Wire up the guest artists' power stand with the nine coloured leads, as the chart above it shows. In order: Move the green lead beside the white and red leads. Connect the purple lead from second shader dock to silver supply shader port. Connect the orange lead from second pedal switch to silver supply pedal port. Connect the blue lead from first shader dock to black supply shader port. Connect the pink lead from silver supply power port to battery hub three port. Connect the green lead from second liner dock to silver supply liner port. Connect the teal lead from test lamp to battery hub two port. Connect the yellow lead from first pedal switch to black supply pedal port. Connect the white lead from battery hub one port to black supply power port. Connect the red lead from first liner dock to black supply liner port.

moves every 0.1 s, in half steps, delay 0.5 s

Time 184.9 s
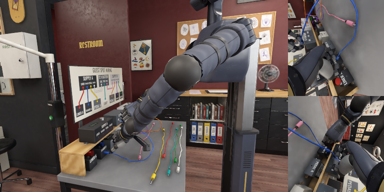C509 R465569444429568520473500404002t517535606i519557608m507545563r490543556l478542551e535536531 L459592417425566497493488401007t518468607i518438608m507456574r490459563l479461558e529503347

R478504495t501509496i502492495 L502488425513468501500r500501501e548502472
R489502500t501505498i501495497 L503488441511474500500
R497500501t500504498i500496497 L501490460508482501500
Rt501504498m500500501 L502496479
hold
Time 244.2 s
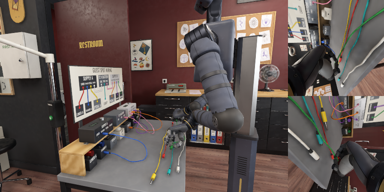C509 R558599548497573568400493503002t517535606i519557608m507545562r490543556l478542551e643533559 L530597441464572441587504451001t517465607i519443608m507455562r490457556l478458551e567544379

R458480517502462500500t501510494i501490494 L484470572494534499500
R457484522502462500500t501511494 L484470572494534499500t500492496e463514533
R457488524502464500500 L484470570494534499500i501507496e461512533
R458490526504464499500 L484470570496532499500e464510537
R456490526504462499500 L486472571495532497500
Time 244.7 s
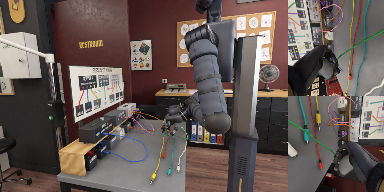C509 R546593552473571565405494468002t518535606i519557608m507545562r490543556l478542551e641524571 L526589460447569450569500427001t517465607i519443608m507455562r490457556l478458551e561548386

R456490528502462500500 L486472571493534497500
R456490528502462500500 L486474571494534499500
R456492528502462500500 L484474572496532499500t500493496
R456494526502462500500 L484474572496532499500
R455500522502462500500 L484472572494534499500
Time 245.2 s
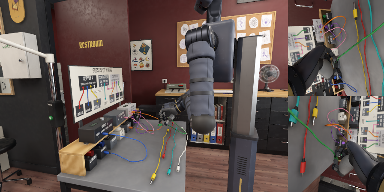C509 R533590558453569555422496438002t517535606i518557608m507545562r490543556l478542551e636516579 L521581480435567464543494410001t516465607i518443608m507455562r490457556l478458551e552551396

R453504520502464500500 L484472572494534499500
R452510518502464500500t501509496i502492496 L484474572495534497500
R452514518502466500500t500507496i501493496 L484474570495532497500e448488550
R454516516502474498500t500504498i501496498 L479476568494532499500
R454516514502482498500 L473480568494532499500
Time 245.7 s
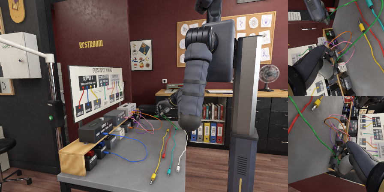C509 R520588564436568535451498413002t517535606i518557608m507545562r490543556l478542551e625509586 L516573502427566483511487401001t516465607i518443608m507455562r490457556l478458551e542552408

R451516512 L462490563496528499500
R451516512500496500500 L453500559498522498500
R449514513t500506498i501495498 L449506556500512498500
R452514514 L446508550
R454514514 L450508537
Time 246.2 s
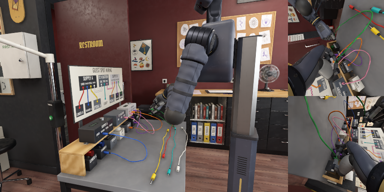C509 R507592569430568520473500404002t517535606i519557608m507545562r490543556l478542551e610510586 L510567522425566502482482403001t516465607i518443608m507455562r490457556l478458551e529549422

R459512511 L459506523
R469506507 L474504513
R478502504 L485502505
R490500502t501504497
R498500500t501504498
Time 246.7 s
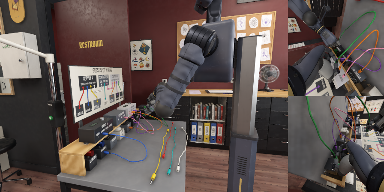C509 R495596572429568519474500403001t517535606i519558608m507545562r490543556l478542551e596515580 L498568534426567506475481405001t516465607i518443608m507455562r490457556l478458551e520544431

hold
hold
hold
R498506500499502496500
R498514500499502492500
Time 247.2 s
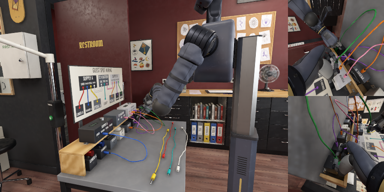C509 R490597573429568519474500403002t517535606i519557608m507545562r490543556l478542551e591516578 L494569536426567507474481405001t516465607i518443608m507455562r490457556l478458551e519543433

R496524501496500487500
R494532499495500483500
R492526499497500484500m500500501r500500501
R492516501498500490500t501505497l501499501
R490506504t501509496i501491495m500499502r500499501
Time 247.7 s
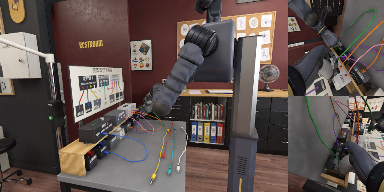C509 R490598573431570519473500404002t517535606i519557608m507545562r490543556l478542551e590516577 L494569536426567507474481405001t516465607i518443608m507455562r490457556l478458551e519543432

R488500502500502498500t502512494i502489493m500500501
R488498502m500500499r500500499
R492500501i501488493l500501499
Rt501513493i499488492
R496498501t502515492i501485491
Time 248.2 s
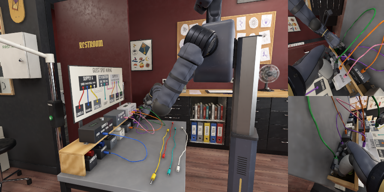C509 R488604574439578517473500404001t517535606i519557608m507545564r490543557l478541552e581517572 L494569536426567507474481405001t516465607i518443608m507455562r490457556l478458551e519543432

Rt502518490i501483489
Rt503520487i500482487
Rt504522485i503479484
Rt505525483i505477482
hold
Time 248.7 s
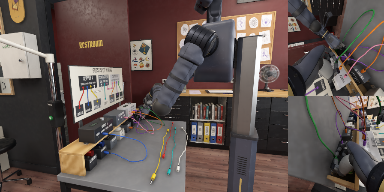C509 R487604574440578518472500404000t517535606i523556608m507545563r490543556l478542551e579517571 L494569536426567507474481405001t516465607i518443608m507455562r490457556l478458551e519543432

R494498503
R489498506
R481496507502500500500
R483496505512500498500
R485496505523500494500
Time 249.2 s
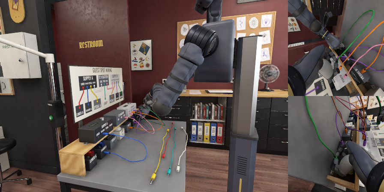C509 R487604574440578517473500404001t516535607i519557609m507545563r490543556l478542551e579517571 L494569536426567507474481405001t516465607i518443608m507455562r490457556l478458551e519543432

R489498504529500493500
R489496506529502493500
R489498508508502499500
R489496508483502505500
R490498510469502509500
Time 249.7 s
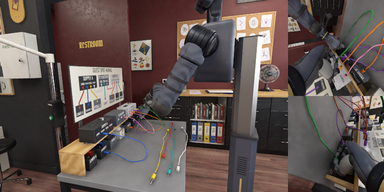C509 R485604574443578525474511404001t517535607i519557609m507545563r490543556l478542551e577515572 L495569536426567507474481405001t516465607i518443608m507455562r490457556l478458551e519543432

R490498510469500511500
R489498508491500506500
R489498506518502497500
R489498506533502492500
R489498506534502494500
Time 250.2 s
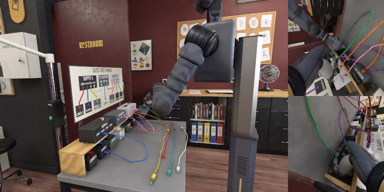C509 R485604574442578522473508404001t518535607i519557608m507545563r490543556l478542551e577515571 L495569536426567507474481405001t516465607i518443608m507455562r490457556l478458551e519543432

R491498508510502500500
R491498508483500507500t502525481i505478484
R493498509469500511500
R493498509470502513500
R493498507493502507500
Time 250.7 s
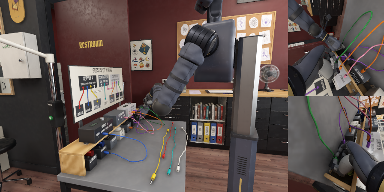C509 R485604574443576531474519405001t519535607i519557608m507545563r490543556l478542551e576512573 L494569536426567507475481405001t516465607i518443608m507455562r490457556l478458551e519543432

R491500506518500501500
R491500506532500497500
R491498506536502496500
R491498508524502498500
hold
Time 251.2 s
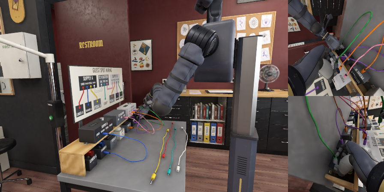C509 R484604574438576519473502404001t519535607i519557608m507545563r490543556l478542551e577518569 L494569536426567507474481405001t516465607i518443608m507455562r490457556l478458551e519543432

hold
R495498505t500521486i504482488
R496498503t500509495i502492496
R498500502t500499500i500501500
R500500500t500498500i499502500
